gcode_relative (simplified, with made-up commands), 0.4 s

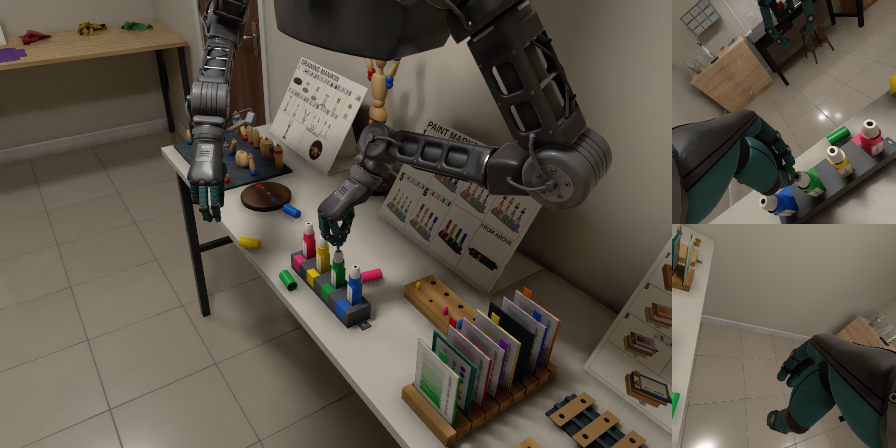R 241 -141 1023, 0 0 -100, 71 70 0, 40, tips 15 19 125, 23 74 125, 6 75 125, -10 40 66. L 70 50 968, -8 2 -100, -97 23 9, 0, tips 15 -40 124, 24 -58 125, 6 -49 124, -10 -43 56. Base. Camera 683 706 1585, -57 -62 -54, -74 67 1

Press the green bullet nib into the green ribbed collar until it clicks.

T1 G91 G1 X0.0 Y0.0 Z0.0 A0.0 B0.0 C0.0 S40.6
T2 G91 G1 X-2.7 Y1.6 Z-3.2 A-1.2 B-1.9 C0.0 S0.0
